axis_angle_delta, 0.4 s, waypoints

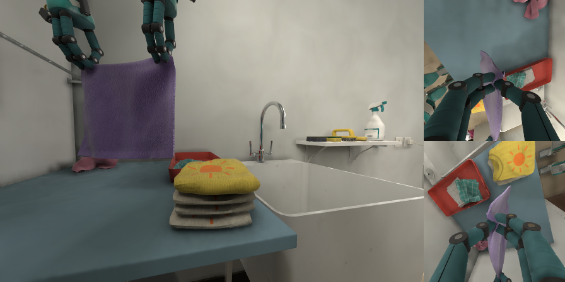R 540 92 341, 24 6 -97, -95 24 -21, 0, tips 0 -6 145, 12 8 145, -12 7 148. L 582 296 339, 18 -11 -98, 96 -22 20, 0, tips 0 8 145, 12 -7 144, -12 -5 146. Base. Head -3 3. Camera 194 -5 159, 100 -5 -5, -5 -100 0

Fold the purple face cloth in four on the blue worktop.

right position: 0.0 0.0 0.0; rotation: -0.23 -0.41 -0.88 0.1; thumb: 0.0 2.8 -1.8; index: 0.0 -2.1 -1.1; middle: 0.0 -2.6 -1.5
left position: 0.0 0.0 0.0; thumb: 0.0 -2.9 -1.9; index: 0.0 1.8 -0.9; middle: 0.0 2.1 -1.2
head: 0.1 0.1
